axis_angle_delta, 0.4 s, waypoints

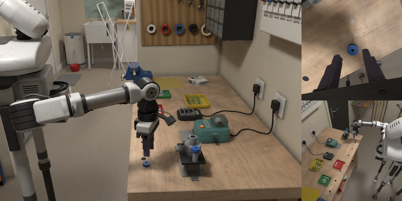R 578 -307 73, 0 0 -100, -49 -87 0, 38. Base. Camera 424 -1111 597, 18 91 -38, 98 -20 -1

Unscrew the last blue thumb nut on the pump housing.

position: 4.8 -3.0 6.4; rotation: 0.00 0.00 -1.00 54.6
base: 0.0 0.0 0.0
